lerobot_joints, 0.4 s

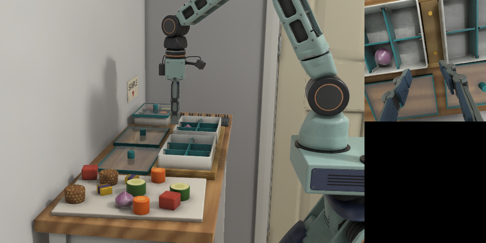R joints 6 21 -22 103 9 57 -34, 456 -188 108, 0 0 -100, -5 100 0, 59. Torso joints 325. Base. Camera 333 1313 459, 6 -97 -24, -100 -7 1
{"j1.pos": 6.0, "j2.pos": 20.8, "j3.pos": -21.8, "j4.pos": 103.5, "j5.pos": 8.9, "j6.pos": 57.4, "j7.pos": -34.0, "grip.pos": 42, "t1.pos": 325.5, "forward.pos": 0.0, "left.pos": 0.0, "turn_left.pos": 0.0}

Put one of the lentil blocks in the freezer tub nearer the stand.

{"j1.pos": -2.5, "j2.pos": 21.8, "j3.pos": -17.3, "j4.pos": 102.1, "j5.pos": 7.8, "j6.pos": 57.6, "j7.pos": -26.5, "grip.pos": 42, "t1.pos": 325.5, "forward.pos": 0.0, "left.pos": 0.0, "turn_left.pos": 0.0}
